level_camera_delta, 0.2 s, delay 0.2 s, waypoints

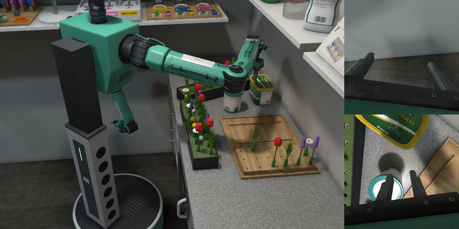R 411 828 1563, 11 99 13, 74 0 -67, 34. L -396 1352 1864, -54 44 72, 75 64 16, 110. Base. Camera 1939, -1 56 83, 100 2 0

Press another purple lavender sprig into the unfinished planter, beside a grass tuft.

R520500400497517504497 L500501501500500500500 B500500500
